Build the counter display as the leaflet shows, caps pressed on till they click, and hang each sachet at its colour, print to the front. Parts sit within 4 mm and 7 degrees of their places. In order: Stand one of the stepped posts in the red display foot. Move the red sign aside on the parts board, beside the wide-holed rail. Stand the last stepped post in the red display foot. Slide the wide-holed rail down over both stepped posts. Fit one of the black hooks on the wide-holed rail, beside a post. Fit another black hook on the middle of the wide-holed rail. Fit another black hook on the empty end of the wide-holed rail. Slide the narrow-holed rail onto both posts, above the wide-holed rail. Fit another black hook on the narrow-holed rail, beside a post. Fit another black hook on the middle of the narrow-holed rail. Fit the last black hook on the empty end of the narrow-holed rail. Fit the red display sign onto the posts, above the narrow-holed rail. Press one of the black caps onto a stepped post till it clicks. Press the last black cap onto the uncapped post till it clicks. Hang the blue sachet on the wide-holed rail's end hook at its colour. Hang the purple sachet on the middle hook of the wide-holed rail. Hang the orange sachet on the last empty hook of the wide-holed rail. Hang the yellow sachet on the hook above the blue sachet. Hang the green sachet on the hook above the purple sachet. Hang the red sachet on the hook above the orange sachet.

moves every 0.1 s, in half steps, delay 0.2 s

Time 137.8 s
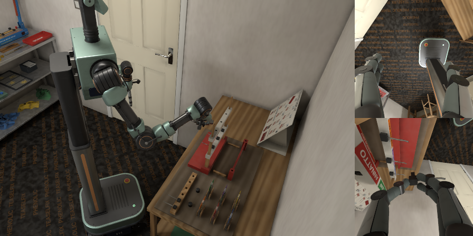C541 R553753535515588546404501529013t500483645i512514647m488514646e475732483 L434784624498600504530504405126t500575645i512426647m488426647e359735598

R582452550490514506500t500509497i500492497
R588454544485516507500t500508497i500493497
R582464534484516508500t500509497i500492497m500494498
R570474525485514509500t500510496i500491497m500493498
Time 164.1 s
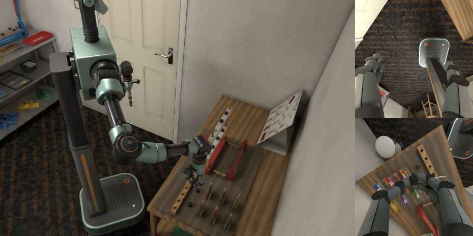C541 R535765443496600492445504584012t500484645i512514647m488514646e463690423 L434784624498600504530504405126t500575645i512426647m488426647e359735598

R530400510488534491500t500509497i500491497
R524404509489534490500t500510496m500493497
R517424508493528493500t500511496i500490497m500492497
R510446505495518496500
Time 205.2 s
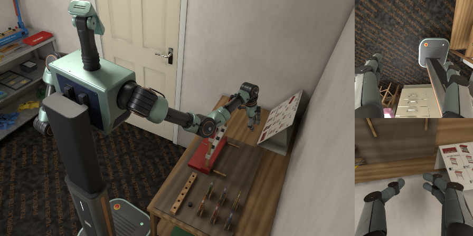C541 R619747523532594494550489586038t500472645i512527646m488527646e539709478 L397784564496600502580504441126t500575645i512426647m488426647e352735499

hold
hold
B497501498
B488503493
B474507486
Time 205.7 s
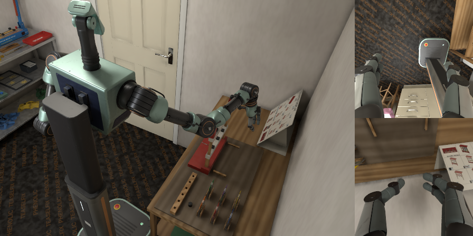C541 R619747523532594494550489586038t500472645i512527646m488527646e539709478 L397784564496600502580504441126t500575645i512426647m488426647e352735499

B461511479
B450514472
B443516468
B437518465
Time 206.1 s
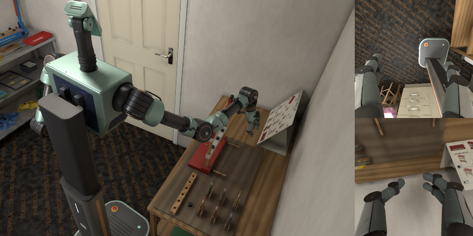C541 R614748511531595492553490584038t500472645i512527646m488527646e532709467 L394784560496600502578504438126t500575645i512426647m488426647e345735495

B436519465
B441518467
B447516470
B457512475
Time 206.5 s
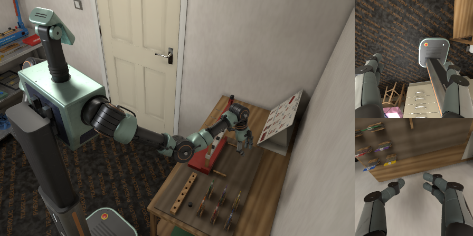C541 R595747473531594490561489579038t500472645i512527646m488527646e510709440 L380783544497600503572504431126t500575645i512426647m488426647e327735485

B468509481
B480505488
hold
hold
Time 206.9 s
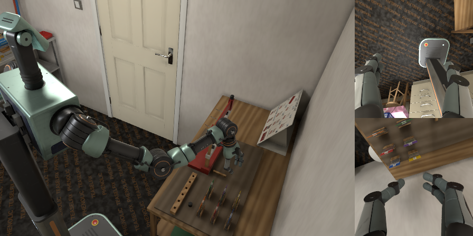C541 R578746447531594487566488574038t500472645i512527646m488527646e492709420 L369783534497600503567504425126t500575645i512426647m488426647e313736480

hold
hold
hold
hold
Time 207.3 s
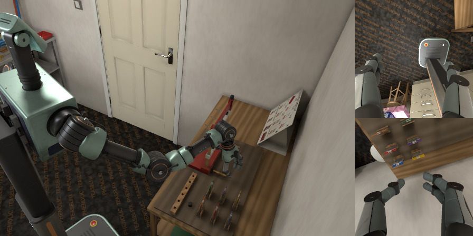C541 R578747446530594487567489574038t500472645i512527646m488527646e490709419 L370784533497600503566504425126t500575645i512426647m488426647e312735479

hold
hold
hold
hold
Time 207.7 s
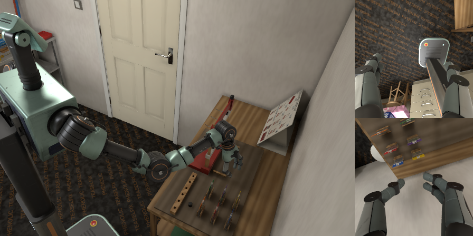C541 R577747445530594487567489574038t500472645i512527646m488527646e490709418 L369783533497600503566504425126t500575645i512426647m488426647e312735479

R484518500498498501500
R467536499498494504500
R451558500497492507500
R443570502498490508500
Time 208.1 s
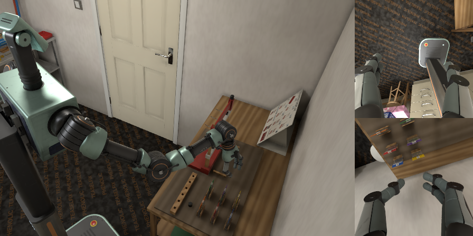C541 R577748446530595487567489574038t500472645i512527646m488527646e490710418 L370784533497600503566504425126t500575645i512426647m488426647e312735479

R437580504498490508500
R435582505498488508500
R437580504498490508500
R436580502498490508500
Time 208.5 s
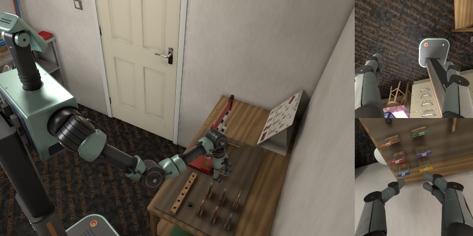C541 R566763446526596487562494578038t500472645i512527646m488527646e483718414 L369784533497600503566504425126t500575645i512426647m488426647e312735479

R434578500501490509500
R434578500502488508500
R436580502501488506500
R436580502501490506500
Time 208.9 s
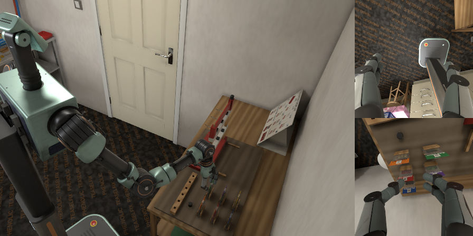C541 R553780447521597487556499583038t500472645i512527646m488527646e474726410 L369784533497600503566504425126t500575645i512426647m488426647e312735479

R438580503502490508500
R444576501503492505500
R462562502502494503500
R478544499
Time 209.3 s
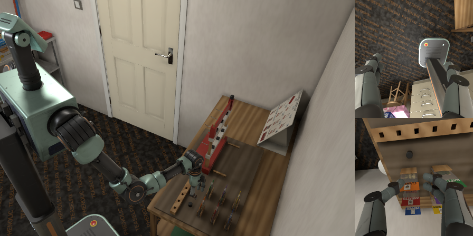C541 R540797447517598490549500587038t500472645i512527646m488527646e465732407 L369784533497600503566504425126t500575645i512426647m488426647e312735479

R491528501501500502500
R497516499
R500506500
R499502498
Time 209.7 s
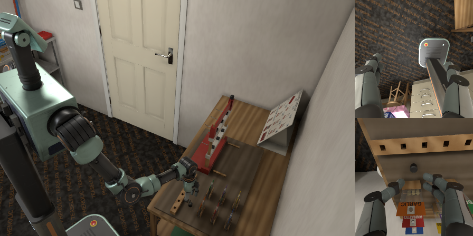C541 R534808447515598491547501588038t500472645i512527646m488527646e461734408 L369784533497600503566504425126t500575645i512426647m488426647e312735479

R497500499
hold
hold
hold
